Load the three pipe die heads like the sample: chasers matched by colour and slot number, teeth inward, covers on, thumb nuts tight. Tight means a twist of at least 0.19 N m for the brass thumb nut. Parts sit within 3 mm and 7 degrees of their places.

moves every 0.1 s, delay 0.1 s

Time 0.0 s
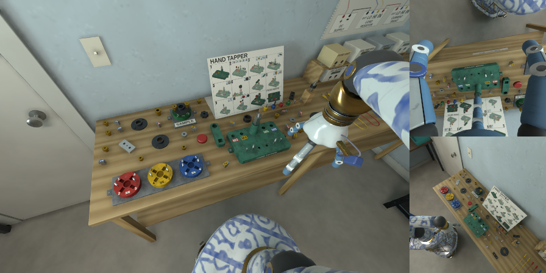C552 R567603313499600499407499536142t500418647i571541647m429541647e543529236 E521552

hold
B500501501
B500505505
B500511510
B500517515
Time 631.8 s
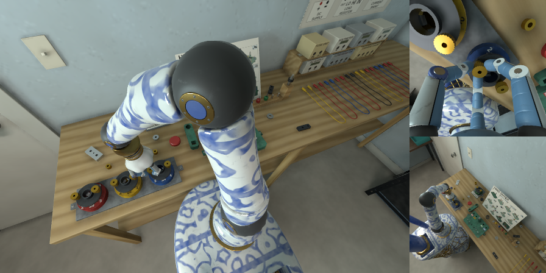C555 R447649312506600504579493561018t500484646i517510646m486508646e500532288 E478555

R501499500500501500500
R501499500500503500500t500520488i472484481m527485480
R501499500500506500500i471484481
R500499500500510500500t500521487i470484480m528484479
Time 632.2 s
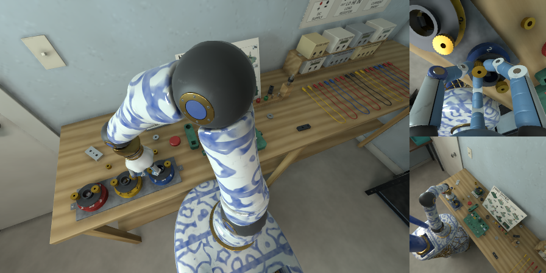C555 R447649312506600504581493558018t500484646i517509646m487508646e501532288 E478555

R500499500500513500500t500522487i469484479
R500499500500514500500i468485478m528482478
R500499501500510500500t500525485i464484475m530480475
Rt500527483i461484472m531478472
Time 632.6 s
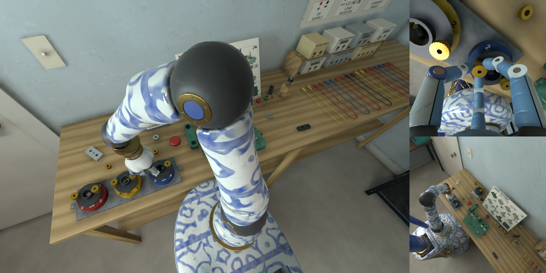C555 R447649312506600503589493545018t500485646i519507646m488510646e500532288 E478555

Ri461485472m531477472
Rm530476472
R500499501500502500500i461486472
R500499501500508500500
R500499501500514500500
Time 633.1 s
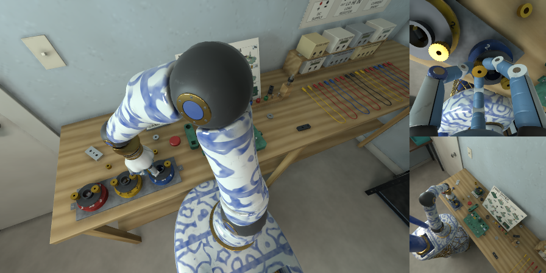C555 R447649312507600503591493541017t500485645i519507646m488509646e500532288 E478555

R500499501500511500500i460487472m532483473
hold
Rt501525483i458489472
R501499502
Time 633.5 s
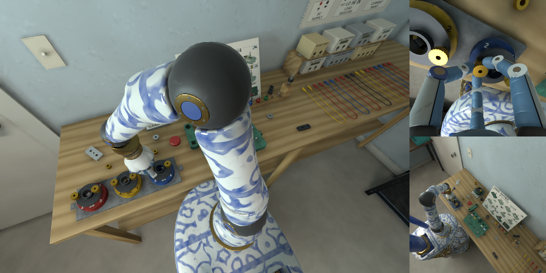C555 R447649312507600502595493529016t500486645i520506646m488505645e499532288 E478555

R501499502500502500500t501525483i457490471
R501499502500504500500
R501499502500506500500
R501499502500506500500t501524484
hold
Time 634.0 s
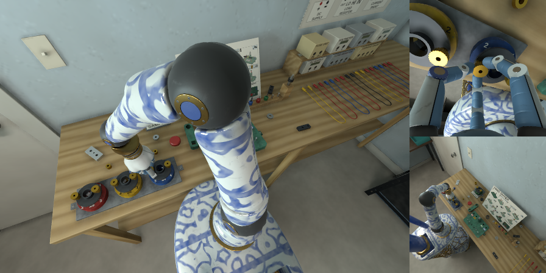C555 R447649312507600502596493526016t500486645i520506646m488506645e499532288 E478555

Rt501524484i456491470
Rt501524485i456492470
Rt501523485
R502499502500504500500t501523485m531480472
R501499502500507500500t501523485i455492470
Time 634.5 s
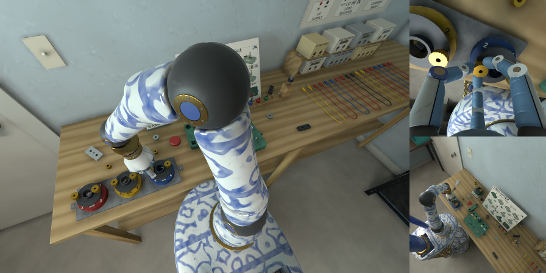C555 R447649312507600502597493523016t500486645i520506646m488507645e499532288 E478555

Rt502523485
Rt502523485i455493469m531479472
Rt502523485
R502499502t502522486i454494469
Rt501517490i461492476m525483480
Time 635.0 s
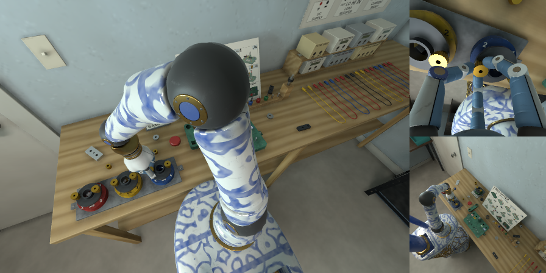C555 R447649312507600501598493518016t500486645i521506646m488507645e499532288 E478555

R502499502500502500500t500506497i486497495m509494495
Rt500499500i500500501m500501500
Ri501501500m499501500
Rt500500499i501502500m499501500
Rt500500499i501503499m499501499
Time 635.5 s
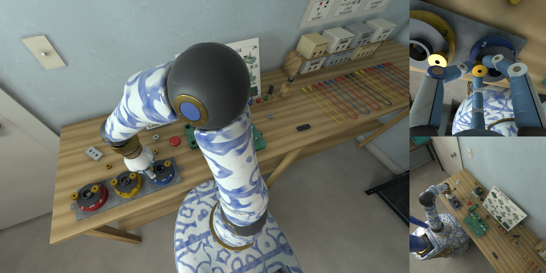C555 R447649312507600501598493517020t500483646i522505647m487508646e499532288 E478555

Rt500496500i504505500m495503500
Rt500492500i503506500m491505500
Rt500491500i501505500
Rt500494501i499503500m495503501
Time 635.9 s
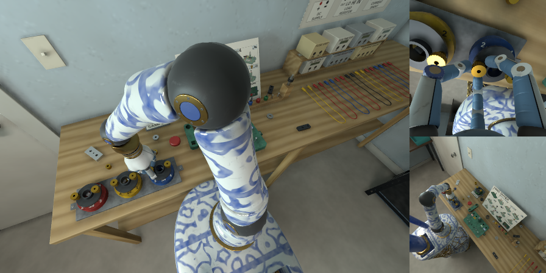C555 R447649312507600501598493516027t500480646i524508647m483510646e499532288 E478555

Rt500498501i498502500
hold
hold
hold
R498487501500500501500t500497500i502502500m498501500
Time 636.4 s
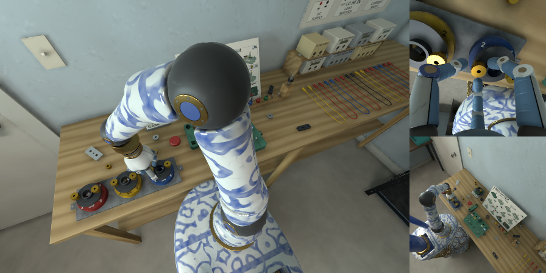C555 R447649312507600501598493516038t500473647i523513647m477514647e499532288 E478555

R496472502t500492500i507504500m493504500
R491458505499500502500t500487500i512507500m488507500
R486452509499500503500t500485500i514508500m486508500
R484459510499500504500t500489500
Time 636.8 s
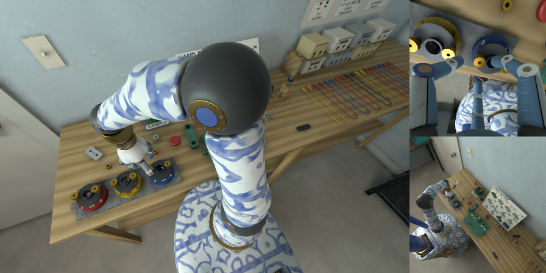C555 R444636314505600501599495516056t500464647i531518647m469518647e503531285 E478555

R485472509499500504500
R490487506
hold
hold
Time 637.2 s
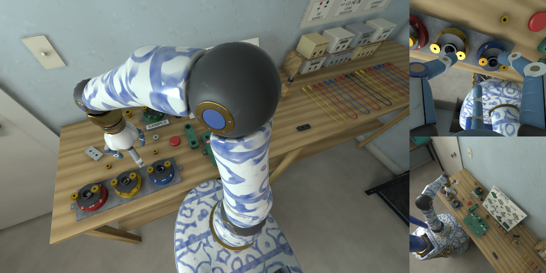C555 R439626317500600500599500516073t500455647i538522647m461522647e505530283 E478555

hold
hold
hold
hold
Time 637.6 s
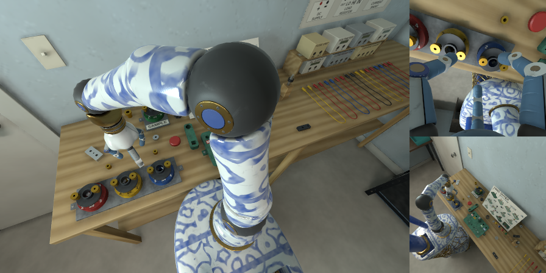C555 R439626317500600500599500516073t500455647i539522647m461523647e505530284 E478555

hold
hold
hold
hold
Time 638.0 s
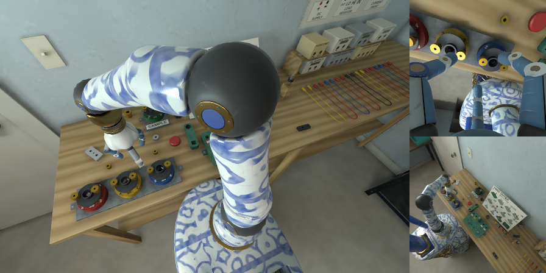C555 R439626317500600500599500516073t500455647i539522647m461523647e505530284 E478555

done
